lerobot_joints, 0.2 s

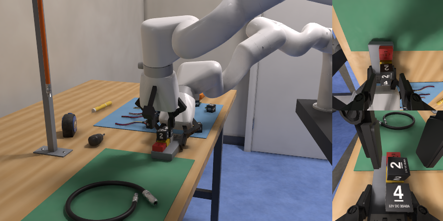R joints 46 75 -20 45 82 44 -90, 663 237 22, 12 76 -64, 99 -16 0, 59. L joints -4 37 6 84 12 60 76, 685 281 97, -1 -24 -97, 99 -14 3, 46. Camera 538 1186 415, 14 -94 -30, -99 -15 0
{"right_j1.pos": 45.6, "right_j2.pos": 74.8, "right_j3.pos": -20.1, "right_j4.pos": 45.3, "right_j5.pos": 82.1, "right_j6.pos": 43.9, "right_j7.pos": -90.1, "right_grip.pos": 67, "left_j1.pos": -4.5, "left_j2.pos": 37.0, "left_j3.pos": 5.9, "left_j4.pos": 83.7, "left_j5.pos": 11.9, "left_j6.pos": 60.4, "left_j7.pos": 75.9, "left_grip.pos": 52}

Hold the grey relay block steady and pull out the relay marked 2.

{"right_j1.pos": 45.6, "right_j2.pos": 74.8, "right_j3.pos": -20.0, "right_j4.pos": 45.3, "right_j5.pos": 82.2, "right_j6.pos": 43.9, "right_j7.pos": -90.2, "right_grip.pos": 56, "left_j1.pos": -4.5, "left_j2.pos": 37.0, "left_j3.pos": 5.9, "left_j4.pos": 83.7, "left_j5.pos": 11.9, "left_j6.pos": 60.4, "left_j7.pos": 75.9, "left_grip.pos": 52}
